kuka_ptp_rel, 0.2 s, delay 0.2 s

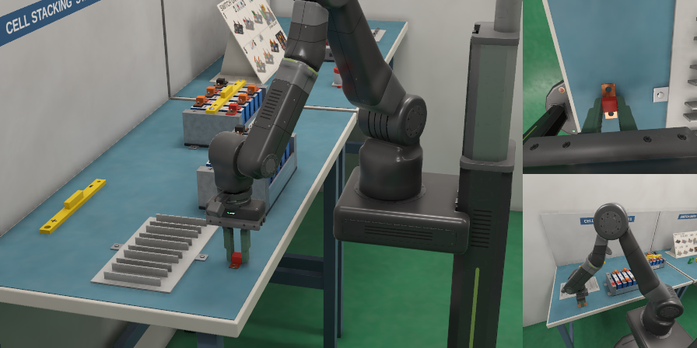R joints -64 43 98 0 39 -25, 313 375 17, 0 0 -100, 100 -2 0, 21. Torso joints 484. Base. Camera -181 1769 845, 27 -87 -40, -96 -29 -3

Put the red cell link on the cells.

PTP_REL {A1 0.21, A2 -4.21, A3 -0.56, A4 -0.03, A5 4.77, A6 -0.17}
GRIP(0.0)
